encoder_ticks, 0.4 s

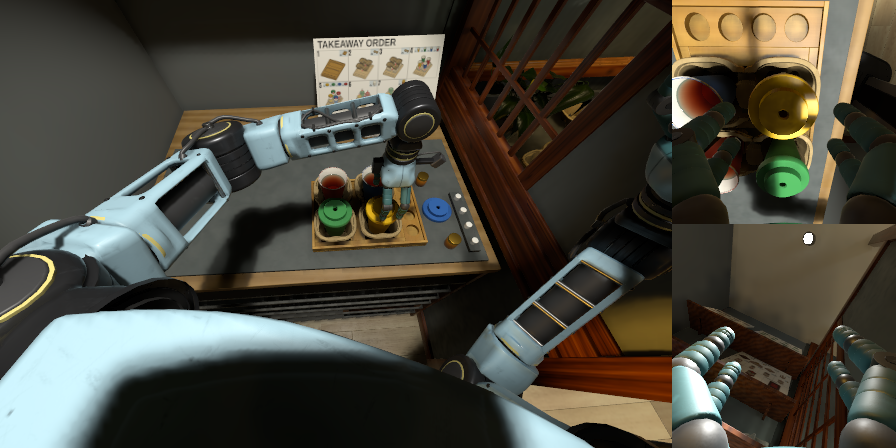R joints 7 -9 17 131 140 -52 -45, 369 -229 1410, 10 33 94, 4 -94 33, 85, tips 18 -50 131, 19 50 131, -19 50 131, -19 -50 131. L joints 71 13 -73 86 70 -100 89, 471 2 1018, 0 -1 -100, -93 -35 0, 84, tips 19 50 130, 19 -50 131, -19 -50 131, -19 50 131. Torso joints 788. Base. Head 17 60. Camera 117 19 1471, 48 15 -87, 29 -96 0
2130,1949,2242,3541,3640,1456,1533,85,18,-50,131,19,50,131,-19,50,131,-19,-50,131,2857,2199,1212,3023,2850,914,3059,84,19,50,130,19,-50,131,-19,-50,131,-19,50,131,788,0,0,2048,2243,2731

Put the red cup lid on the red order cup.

2130,1949,2241,3541,3640,1456,1533,85,18,-50,131,19,51,131,-19,50,131,-19,-50,131,2860,2198,1214,3023,2853,909,3059,84,19,50,130,19,-50,131,-19,-50,131,-19,50,131,788,0,0,2048,2243,2731
